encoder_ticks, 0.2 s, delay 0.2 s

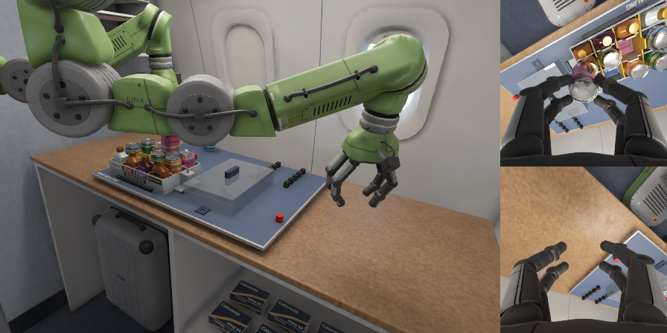R joints 52 -1 74 37 135 142 -49, 408 -540 171, 14 10 -98, -58 81 0, 50, tips 18 -33 147, 18 33 146, -18 33 146, -18 -33 147. L joints -32 -27 94 56 109 160 25, 413 -10 223, 8 -4 -100, 44 90 -1, 31, tips 19 23 146, 18 -24 146, -18 -25 146, -18 25 146. Torso joints 759. Base. Camera -151 -629 435, 79 48 -38, 54 -84 5
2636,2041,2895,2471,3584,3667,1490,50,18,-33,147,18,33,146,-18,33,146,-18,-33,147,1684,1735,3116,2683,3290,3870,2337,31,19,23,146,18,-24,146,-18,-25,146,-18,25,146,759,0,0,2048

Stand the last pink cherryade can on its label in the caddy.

2636,2041,2895,2472,3584,3666,1490,50,18,-33,147,18,34,146,-18,34,147,-18,-34,147,1843,1723,3119,2692,3255,3895,2374,16,19,8,140,18,-1,137,-18,-1,137,-18,1,137,759,0,0,2048
